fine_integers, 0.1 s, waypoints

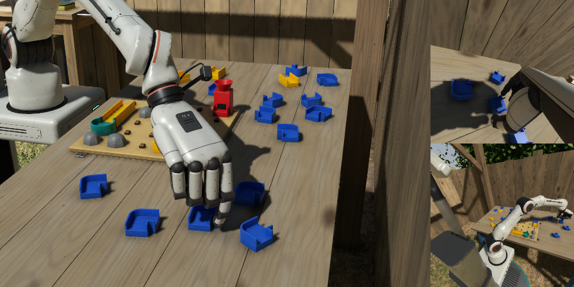R 714 -479 34, 0 0 -100, 79 -62 0, 39, tips 21 24 176, 22 108 178, 9 62 105, -14 57 93, -31 55 85. Base. Camera 971 -1284 545, -26 87 -42, 96 28 -1
71417,-47897,3384,28234,13723,52,3944,2127,2446,17609,2159,10845,17787,900,6194,10520,-1383,5696,9347,-3056,5510,8455,0,0,0

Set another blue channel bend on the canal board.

71406,-47864,3132,28278,13588,62,2950,2130,3174,17613,2166,10178,17788,902,6179,10482,-1392,5699,9288,-3002,5582,8370,34,73,-1
